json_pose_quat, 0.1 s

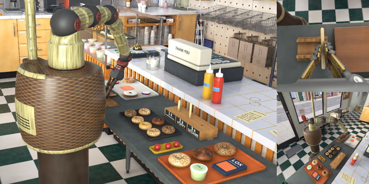R 583 378 887, -45 15 -88, 30 95 1, 11. Base. Camera -839 -1325 1674, 67 67 -33, 71 -70 4
{"arm": {"position": [0.583, 0.378, 0.887], "rotation": [0.240, -0.147, -0.959, -0.040], "gripper": 0.011}, "base": [0.000, 0.000, 0.000]}

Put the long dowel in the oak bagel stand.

{"arm": {"position": [0.584, 0.350, 0.924], "rotation": [0.217, -0.145, -0.965, -0.031], "gripper": 0.000}}
